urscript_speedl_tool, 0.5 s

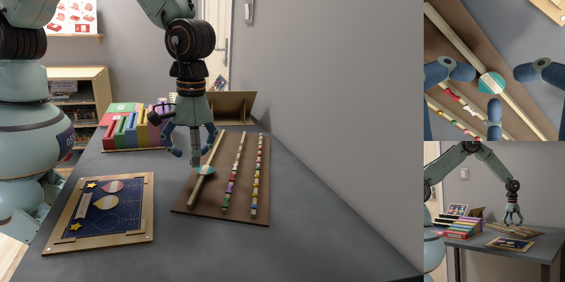R -40 275 527, -1 100 0, -22 0 97, 45, tips 0 -31 133, 26 15 133, -26 16 132. Base. Camera 336, 1 40 92, 100 -2 0

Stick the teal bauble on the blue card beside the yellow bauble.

speedl(in_tool([-0.064, 0.020, 0.000, -0.01, 0.01, -0.17]), a=5)
rq_move(173)
set_thumb([0.000, 0.000, 0.000])
set_index([0.000, 0.000, 0.000])
set_middle([0.000, 0.000, 0.000])
set_base([0.000, 0.000, 0.000])
